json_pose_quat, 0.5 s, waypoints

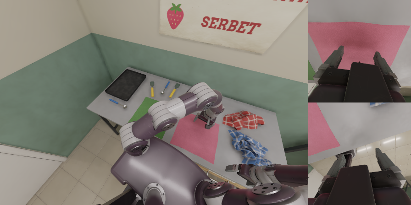R 250 -333 895, 0 1 -100, 0 -100 -1, 94. L 463 -77 843, 0 1 -100, 0 -100 -1, 94. Base. Head 35 55. Camera 0 31 1568, 47 34 -82, 57 -82 -1
{"right": {"position": [0.250, -0.333, 0.895], "rotation": [0.004, -1.000, 0.001, 0.001], "gripper": 0.094}, "left": {"position": [0.463, -0.077, 0.843], "rotation": [0.004, -1.000, 0.000, 0.000], "gripper": 0.094}, "base": [0.000, 0.000, 0.000], "head": [0.610, 0.959]}

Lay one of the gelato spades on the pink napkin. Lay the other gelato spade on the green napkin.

{"right": {"position": [0.251, -0.329, 0.897], "rotation": [0.001, -1.000, 0.000, 0.001]}, "left": {"position": [0.464, -0.073, 0.843], "rotation": [0.001, -1.000, 0.000, 0.000]}, "base": [0.030, 0.108, 0.053], "head": [0.608, 0.959]}
